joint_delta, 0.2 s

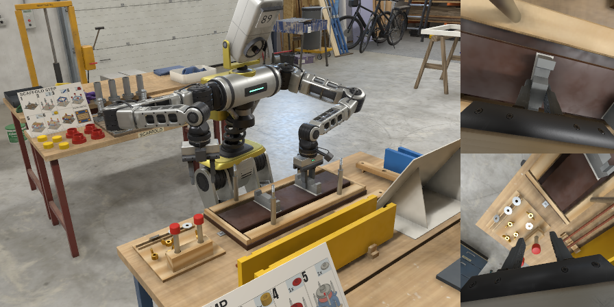R joints 93 102 -84 130 -85 96 -115, 270 -401 1031, 1 0 -100, 60 80 0, 50. L joints 73 27 -101 116 -112 80 86, 317 59 858, 0 0 -100, -12 -99 0, 24. Torso joints 451. Base. Camera 1208 -1106 1604, -69 61 -39, 67 74 -5

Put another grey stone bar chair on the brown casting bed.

L497500498497496497499476 B500500500
